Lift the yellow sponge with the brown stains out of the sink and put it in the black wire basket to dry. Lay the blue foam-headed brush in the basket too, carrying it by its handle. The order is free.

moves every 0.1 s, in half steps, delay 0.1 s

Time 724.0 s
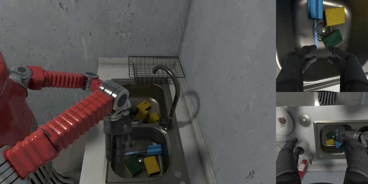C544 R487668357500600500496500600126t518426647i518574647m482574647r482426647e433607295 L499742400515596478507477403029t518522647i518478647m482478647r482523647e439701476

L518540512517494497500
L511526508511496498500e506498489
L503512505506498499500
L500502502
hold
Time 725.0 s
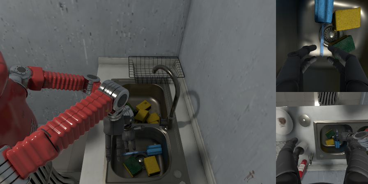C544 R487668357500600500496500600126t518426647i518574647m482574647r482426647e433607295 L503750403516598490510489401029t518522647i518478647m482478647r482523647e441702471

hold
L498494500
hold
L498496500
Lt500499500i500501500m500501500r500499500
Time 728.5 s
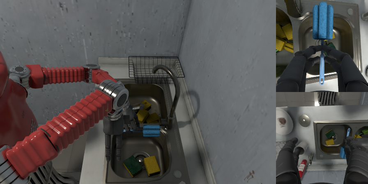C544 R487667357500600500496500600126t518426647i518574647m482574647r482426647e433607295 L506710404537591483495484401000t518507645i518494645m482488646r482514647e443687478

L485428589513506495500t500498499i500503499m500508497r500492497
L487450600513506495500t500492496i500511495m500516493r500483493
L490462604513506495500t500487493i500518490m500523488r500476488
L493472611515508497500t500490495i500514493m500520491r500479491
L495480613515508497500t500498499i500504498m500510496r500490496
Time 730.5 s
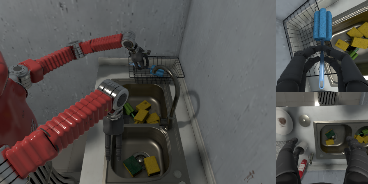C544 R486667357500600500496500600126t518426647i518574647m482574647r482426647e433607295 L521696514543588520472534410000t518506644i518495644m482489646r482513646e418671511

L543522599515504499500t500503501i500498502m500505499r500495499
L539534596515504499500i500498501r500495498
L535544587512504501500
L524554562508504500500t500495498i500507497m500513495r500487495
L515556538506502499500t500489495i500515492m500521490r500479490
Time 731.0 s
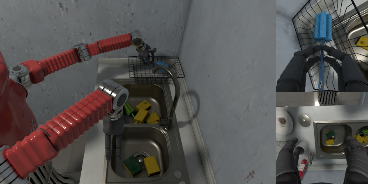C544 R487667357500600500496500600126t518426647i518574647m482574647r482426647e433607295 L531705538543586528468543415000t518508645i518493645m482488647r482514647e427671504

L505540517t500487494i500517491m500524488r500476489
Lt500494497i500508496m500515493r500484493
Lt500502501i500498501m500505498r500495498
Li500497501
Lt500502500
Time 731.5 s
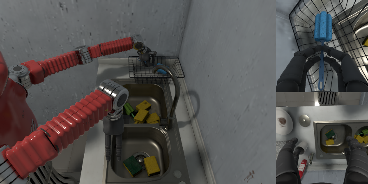C544 R487667357500600500496500600126t518426647i518574647m482574647r482426647e433607295 L533712542543585529468545417000t518507645i518494644m482488647r482514647e429673502

Lt500498499i500503499m500509497r500491497
Lt500492496i500512494m500517492r500482492
Lt500487494i500518491m500524488r500476489
Lt500492497i500511495m500518492r500482493
Lt500501500i500500501m500507497r500493497
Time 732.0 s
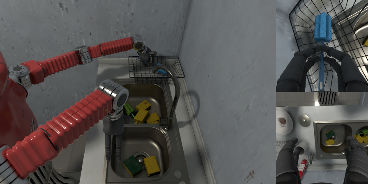C544 R487667357500600500496500600126t518426647i518574647m482574647r482426647e433607295 L533712542543585529468545417000t518506644i518495644m482488646r482513646e429673502

Lt500503501i500498501m500505498r500495498
Lr500495498
Lt500499500m500506498r500494498
Lt500493497i500509496m500515494r500485494
Lt500487494i500517491m500523489r500477489
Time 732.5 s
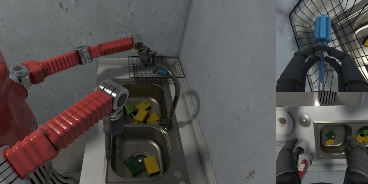C544 R487667357500600500496500600126t518426647i518574647m482574647r482426647e433607295 L533712542543585529468545417000t518508645i518493645m482488647r482514647e429673502

Lt500488494i500517491r500476489
Lt500496498i500506497m500513494r500486494
Lt500502501i500498501m500505499r500495499
Lt500503501i500497501
Lm500505498r500495498
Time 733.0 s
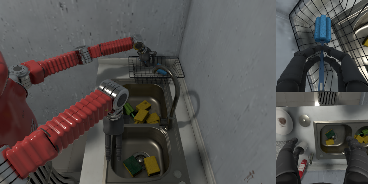C544 R487667357500600500496500600126t518426647i518574647m482574647r482426647e433607295 L533712542543585529468545417000t518508645i518493645m482488647r482514647e429673502

Lt500497498i500505497m500511495r500489495
Lt500490495i500514493m500519491r500481491
Lt500487494i500518491m500524488r500476489
Lt500493497i500510495m500518492r500483492
Lt500501500i500500501m500507497r500493497
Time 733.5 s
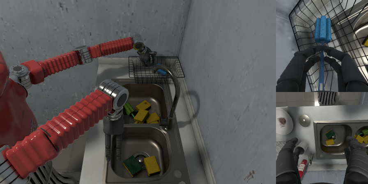C544 R487667357500600500496500600126t518426647i518574647m482574647r482426647e433607295 L533712542543585529468545417000t518506644i518495643m482488646r482513646e429673502

Lt500502500i500497501m500505498r500495498
Lt500502500
Lt500499500i500499500m500506498
Lt500493498i500509496m500515494r500485494
Lt500487494i500517491m500523488r500477489
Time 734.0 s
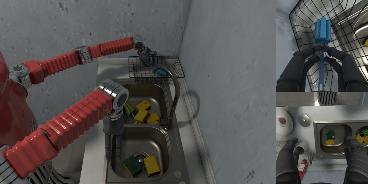C544 R487667357500600500496500600126t518426647i518574647m482574647r482426647e433607295 L533712542543585529468545417000t518508645i518493644m482488647r482514646e429673502

Lt500489495m500522489
Lt500497499i500506498m500512495r500487495
Lt500503501i500498501m500504498r500495498
Li500498501
Lm500505498
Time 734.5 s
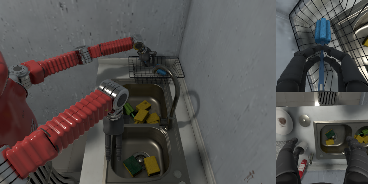C544 R487667357500600500496500600126t518426647i518574647m482574647r482426647e433607295 L533712542543585529468545417000t518508645i518493644m482487646r482514646e429673502

Lt500496498i500505498m500511496r500489496
Lt500490496i500513494m500519492r500481492
Lt500487494i500517491m500524489r500477489
Lt500493497i500511495m500518493r500483493
Lt500501500i500501500m500507498r500493498
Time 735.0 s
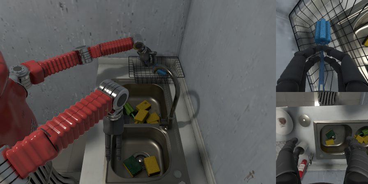C544 R487667357500600500496500600126t518426647i518574647m482574647r482426647e433607295 L533712542543585529468545417000t518506644i518495644m482489646r482513646e429673502

Lt500503501i500498501m500505499r500495499
Li500498501m500505498
Lr500494498
Lt500495498i500506497m500513495r500487495
Lt500488495i500515492m500521490r500479490
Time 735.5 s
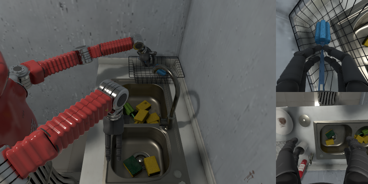C544 R487667357500600500496500600126t518426647i518574647m482574647r482426647e433607295 L533712542543585529468545417000t518509645i518493645m482488647r482514647e429673502

Lt500487494i500517491m500523488r500476488
Lt500494497i500509496m500515493r500484493
Lt500502501i500498501m500505498r500495498
Lt500503500
Lt500502500m500505498
Lt500499499i500501499m500507497r500492497
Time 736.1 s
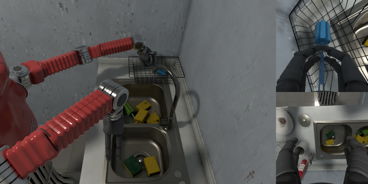C544 R487667357500600500496500600126t518426647i518574647m482574647r482426647e433607295 L533712542543585529468545417000t518508645i518493645m482488647r482514647e429673502

Lt500492497i500510495m500516493r500484493
Lt500487494i500518490m500523488r500476488
Lt500491496i500513494m500519491r500480491
Lt500499500i500502500m500509497r500491497
Lt500502501i500497502m500505499r500495499
Li500498501
hold
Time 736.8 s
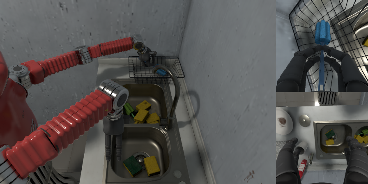C544 R487667357500600500496500600126t518426647i518574647m482574647r482426647e433607295 L533712542543585529468545417000t518508645i518493645m482488647r482514647e429673502

Lt500496498i500506497m500512495r500488495
Lt500490495i500515492m500520490r500480491
Lt500487494i500518490m500523488r500476488
Lt500493497i500510496m500516493r500483493
Lt500501501i500499501m500506498r500494498
Lt500502500i500498501m500504498r500495498
Lt500502500i500498500m500505498
Lt500499499i500501499m500507497r500492497
Lt500493497i500510495m500516493r500484493
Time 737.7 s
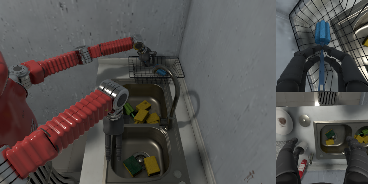C544 R487667357500600500496500600126t518426647i518574647m482574647r482426647e433607295 L533712542543585529468545417000t518508645i518493645m482488647r482514646e429673502

Lt500487494i500518491m500524489r500476489
Lt500489495i500515493m500521490r500479490
Lt500497499i500504499m500511496r500489496
Lt500502501i500497501m500505499r500495499
Lt500502501
Lm500505498
Lt500496498i500506497m500512495r500488495
Lt500490495i500515493m500520491r500480491
Lt500488494i500518491m500523488r500476488
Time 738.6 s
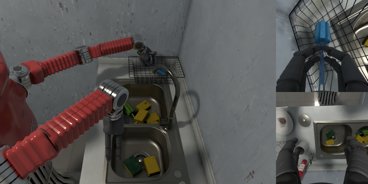C544 R487667357500600500496500600126t518426647i518574647m482574647r482426647e433607295 L533712542543585529468545417000t518507645i518494644m482488647r482514647e429673502

Lt500493497i500510496m500516493r500483493
Lt500501501i500499501m500506498r500494498
Lt500502500i500497501m500505498r500495498
Lt500502500m500505498
Lt500499499i500501499m500507497r500492497
Lt500492497i500510495m500516493r500484493
Lt500487494i500518491m500523488r500476489
Lt500490495i500514493m500520490r500479490
Lt500498499i500503499m500510496r500489496
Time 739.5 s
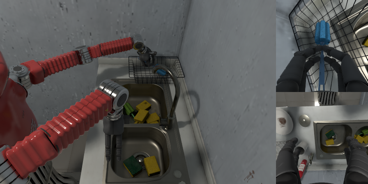C544 R487667357500600500496500600126t518426647i518574647m482574647r482426647e433607295 L533712542543585529468545417000t518506644i518495643m482489646r482513646e429673502

Lt500502501i500497502m500505499r500495499
Li500497501
Lt500501500
Lt500495498i500507497m500513495r500487495
Lt500489495i500516492m500521490r500479490
Lt500488494i500518491m500523488r500476488
Lt500495497i500509496m500515493r500484493
Lt500502501i500498501m500505498r500495498
Lt500502501i500497501
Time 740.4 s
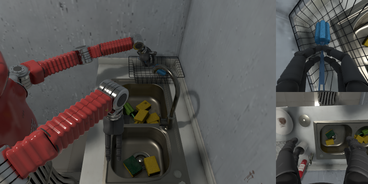C544 R487667357500600500496500600126t518426647i518574647m482574647r482426647e433607295 L533712542543585529468545417000t518506644i518495644m482489647r482513647e429673502

hold
Lt500499499i500502499m500508497r500492497
Lt500492497i500511495m500517493r500483493
Lt500487493i500518490m500524488r500476488
Lt500490495i500514493m500520490r500479490
Lt500499499i500504499m500510496r500489496
Lt500503501i500498501m500504498r500495498
Li500498501m500505498
hold
Lt500495498i500506497m500513495r500487495
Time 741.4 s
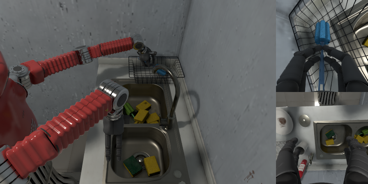C544 R487667357500600500496500600126t518426647i518574647m482574647r482426647e433607295 L533712542544585529468545417000t518508645i518493645m482488647r482514647e429673502

Lt500489495i500515492m500521490r500479491
Lt500487494i500517491m500523488r500476489
Lt500494497i500508496m500515493r500484493
Lt500502500i500498501m500505498r500495498
Lt500503500i500497501
Lt500502500i500498501
Lt500499500i500502500m500508497r500492497
Lt500492497i500511495m500517493r500483493
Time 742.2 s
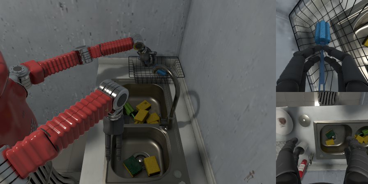C544 R487667357500600500496500600126t518426647i518574647m482574647r482426647e433607295 L533712542544585529468545417000t518508644i518493645m482488647r482514646e429673502

Lt500487494i500518490m500524488r500476488
Lt500490496i500514493m500520491r500479491
Lt500498499i500503499m500510496r500489496
Lt500503501i500497501m500505498r500495498
Lr500495498
hold
Lt500495498i500507497m500512495r500487495
Lt500489495i500515492m500520490r500479490
Lt500487494i500517491m500523488r500476488
Lt500494498i500508497m500516494r500485494
Lt500502501i500498502m500505499r500495499
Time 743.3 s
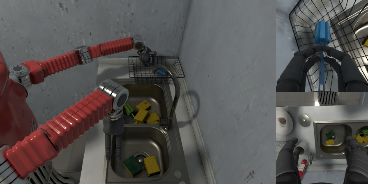C544 R487667357500600500496500600126t518426647i518574647m482574647r482426647e433607295 L533712542544585529468545417000t518506644i518495643m482488646r482513646e429673502

Lt500503501
hold
Lt500499499i500502499m500508497r500492497
Lt500492496i500511494m500517492r500483492
Lt500487494i500518490m500524488r500476488
Lt500490496i500513493m500520490r500479491
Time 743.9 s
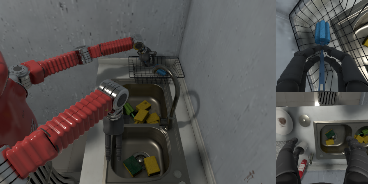C544 R487667357500600500496500600126t518426647i518574647m482574647r482426647e433607295 L533712542543585529468545417000t518507644i518495644m482488647r482513647e429673502

Lt500498499i500503499m500510496r500490496
Lt500502501i500497501m500505498r500495498
Lr500495498
Lt500501500
Lt500495498i500507497m500512495r500487495
Lt500489495i500516493m500520491r500479491
Lt500488494i500518491m500523488r500476489
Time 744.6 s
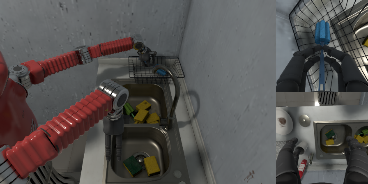C544 R487667357500600500496500600126t518426647i518574647m482574647r482426647e433607295 L533712542543585529468545417000t518507645i518493644m482488646r482514646e429673502

Lt500495497i500509496m500516493r500485493
Lt500502501i500498501m500505499r500495499
Lt500502501i500497501
L498502502m500505498r500495498
L494520507493498494500t500497499i500503499m500510496r500490496e492508511
L491540512488496491500t500491495i500513493m500519491r500482491e483518515
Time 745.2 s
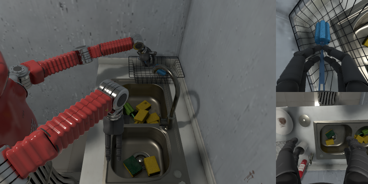C544 R487667357500600500496500600126t518426647i518574647m482574647r482426647e433607295 L533712542544585529468545417000t518508645i518492645m482487647r482514647e429673502

L489550514488496491500t500488493i500518490m500524488r500476488e483524515
L494548507489498494500t500492496i500512494m500519491r500481492
L498538502t500501500i500501500m500508497r500492497
L498528500t500503501i500497501m500504498r500496498
L498516500t500507501i500493502m500501499r500499499
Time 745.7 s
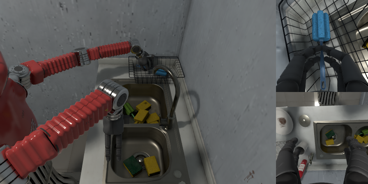C544 R487667357500600500496500600126t518426647i518574647m482574647r482426647e433607295 L532724544548585523472539412000t518506644i518494644m482488646r482513646e426678504

Lt500512502i500487503m500495500r500504500
Lt500514501i500485502m500491500r500507500
Lt500509501m500491500r500507500
Lm500494500r500504500
Li500498500m500498500
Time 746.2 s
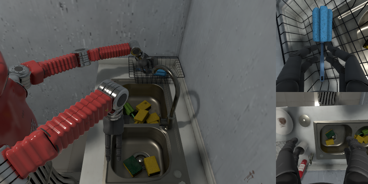C544 R487667357500600500496500600126t518426647i518574647m482574647r482426647e433607295 L532726544548585523472539412027t518522646i518479647m482481646r482520646e426679503

hold
hold
Lt500499500i500501500
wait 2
L496494499
L493476494
L490456490500498500500t500502500i500498500m500498500r500503500
L487430477496494497500t500505500i500495500m500494500r500506500
L482414459492490498500t500509500i500491500m500491500r500509500
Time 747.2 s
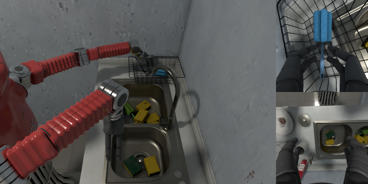C544 R487667357500600500496500600126t518426647i518574647m482574647r482426647e433607295 L531722543547585523473539412028t518522646i518478647m482478646r482522647e424678505

L481408443488484498500t500510500i500489500m500489500r500511500
L483414427484478499500t500511500i500489500m500489500r500511500e492472511
L484432411482472498500t500511500i500489500m500489500r500511500
L483452398482470498500t500511500i500488500m500489500r500512500
L479472387480468498500t500511500i500488500m500488500r500512500
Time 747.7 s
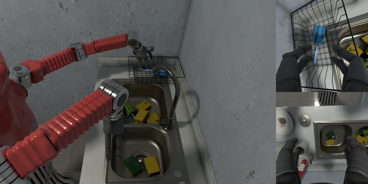C544 R487667357500600500496500600126t518426647i518574647m482574647r482426647e433607295 L527702527546586521488530405058t518538647i518464647m482463646r482536647e421672509

L471488388480466500500t500508500i500491500m500490500r500509500
L465498386479464502500t500505500m500494500
L462502390479464502500r500503500e508510493
L463512394479464502500e512508490
L465528403481464504500
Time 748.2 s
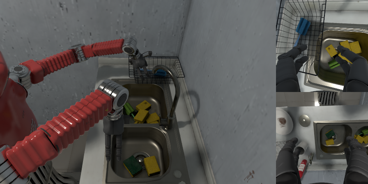C544 R487667357500600500496500600126t518426647i518574647m482574647r482426647e433607295 L520699498540589519518513402082t518549647i518451647m482451647r482549647e422675508

L473554415482462506500
L484578431484462507500
L500598461486462507500
L515606489488464508500
L523612509488464508500
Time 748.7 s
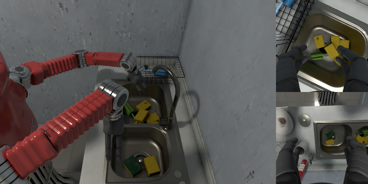C544 R487667357500600500496500600126t518426647i518574647m482574647r482426647e433607295 L514715479530594518548502412082t518549647i518451647m482451647r482549647e426683503

L528606522490466508500e519532469
L527590528492472507500
L525574528495476505500
L520560523497482504500
L515542517500488502500
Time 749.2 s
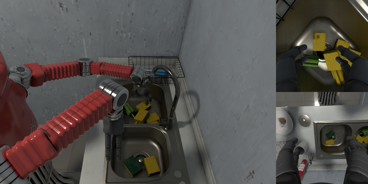C544 R487667357500600500496500600126t518426647i518574647m482574647r482426647e433607295 L521741484518597517570499429082t518549647i518451647m482451647r482549647e431691495

L508520510
hold
hold
L498496500
hold
hold
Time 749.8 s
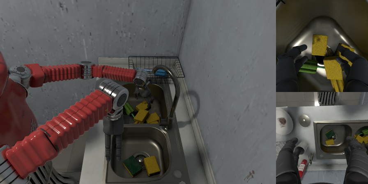C544 R487667357500600500496500600126t518426647i518574647m482574647r482426647e433607295 L523747486516597518574500433082t518549647i518451647m482451647r482549647e433693492

L500518508t500501500i500498500m500499500r500501500
L501542515500498498500
L504562519
L506566522500496498500
L506560520
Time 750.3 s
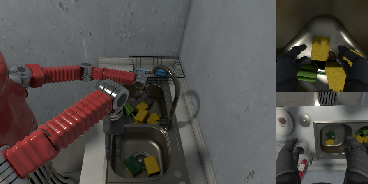C544 R487667358500600500496500600126t518426647i518574647m482574647r482426647e433607295 L524756490517597518575500434084t518550647i518450647m482450647r482550647e432696491

L505550517t500497500i500501500m500502500r500499500
L505534513t500494500i500504500m500505500r500495500
L502526509t500491500i500508500m500509500r500492500
L499514504t500490500i500510500m500511500r500490500
Li500511500m500511500r500489500
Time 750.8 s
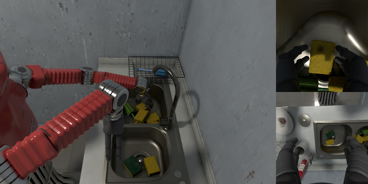C544 R487667357500600500496500600126t518426647i518574647m482574647r482426647e433607295 L525768493517597519575499434072t518543647i518455647m482457647r482544647e434700486

Lt500494500i500511500m500511500r500488500
Lt500493500i500512500m500512500r500488500
Lt500490500i500511500m500511500r500490500
Lt500489500i500506500m500505500r500494500
Lt500494499i500506499m500501499r500498499
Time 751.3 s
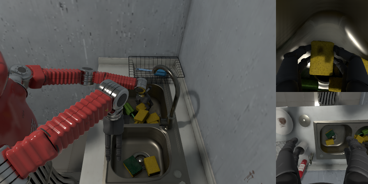C544 R487667357500600500496500600126t518426647i518574647m482574647r482426647e433607295 L525768493517597519575499434049t518533647i518468647m482467647r482533647e434700486

Lt500497499m500506499r500494499
Lt500493498i500513497m500514497r500487497
Lt500488497i500519495m500521495r500480495
Lt500487497i500519495m500521495r500480495
Lt500488497i500517495r500482495
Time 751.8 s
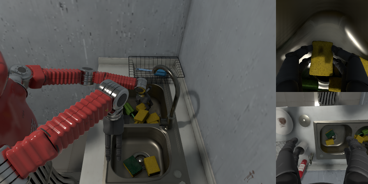C544 R487667357500600500496500600126t518426647i518574647m482574647r482426647e433607295 L525768493517597519575499434036t518528646i518475646m482473646r482527646e434700486

Lt500489498i500515496m500517496r500483496
Li500512497m500514496r500486496
Lt500493499i500509498m500511498r500489498
Lt500495499i500506499m500508499r500492499
L502494500t500497499i500504499m500505499r500495499
L512482501t500498500i500503500m500505499r500495499
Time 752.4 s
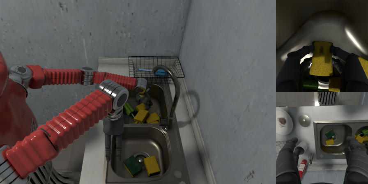C544 R487667357500600500496500600126t518426647i518574647m482574647r482426647e433607295 L525768493517597519575499434030t518524646i518478646m482476647r482525647e434700486

L525464497i500503500m500505499r500495499e524472483
L532438484502502492500t500497499m500505499r500495499
L532414472502504482500t500497499i500504499m500505499r500495499
L525400460504504472500
L515396456505504468500i500504499r500495499
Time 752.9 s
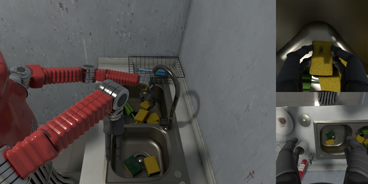C544 R487667357500600500496500600126t518426647i518574647m482574647r482426647e433607295 L532755489525595519574494433038t518528647i518474647m482472647r482528647e436695486

L508390453505506466500m500506499
L499392457505506468500e473482541
L491386465504504470500i500506498m500507498r500493498e473476541
L484386478503504474500t500495499i500507498m500508498r500492498e476474538
L477386501502504480500i500508498m500509498r500491498e474470537
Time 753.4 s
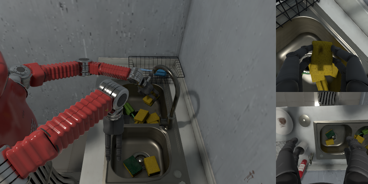C544 R487667357500600500496500600126t518426647i518574647m482574647r482426647e433607295 L534727479551583522567477430039t518528647i518473647m482471647r482529647e429691497

L468390524502504488500t500494499i500509498m500510498r500490498e471466539
L461400549500504498500t500493499e467464540
L458414565499504506500m500510498e470462537
L460426582498502512500t500495499i500507498m500509498r500492498e471460533
L464436595498502518500t500496499i500506499m500508499r500493499e479458524
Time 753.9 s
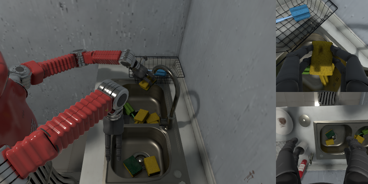C544 R487667357500600500496500600126t518426647i518574647m482574647r482426647e433607295 L525702489556581520564475427036t518526647i518474647m482472647r482527647e422682506

L472454602497500522500t500497499m500507499r500494499
L484470607497500526500i500505499
L503496601497500526500m500507499r500494499
L519512594497500524500i500505499
L523534583500500520500m500506499
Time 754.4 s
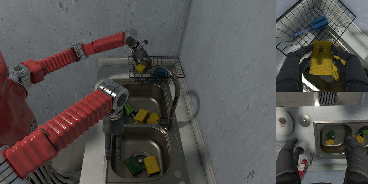C544 R486667357500600500496500600126t518426647i518574647m482574647r482426647e433607295 L521695515538591517567486427038t518528647i518473647m482471648r482528648e422673508

L521550574501500515500t500496499i500505499
L519564565500500510500r500494499
L513568544
L506558522
L500532508t500496499
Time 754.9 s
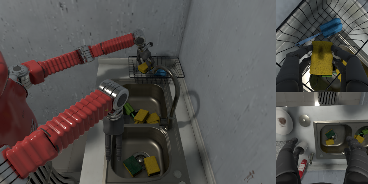C544 R487667357500600500496500600126t518426647i518574647m482574647r482426647e433607295 L526710530528595516568492427039t518528647i518473647m482471648r482529648e432670499

Li500505499
hold
hold
L500520500
L498542500m500507498
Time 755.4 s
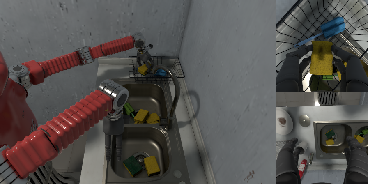C544 R487667357500600500496500600126t518426647i518574647m482574647r482426647e433607295 L526713531529594516568492427040t518528647i518473647m482471648r482529648e432673499

L498552500i500506499
L498546500
L498536500t500501500i500501499m500502499r500499499e495514503
L498526500t500509500i500492500m500493500r500507499e495508503
L498514500t500513499i500486499m500488499r500513499
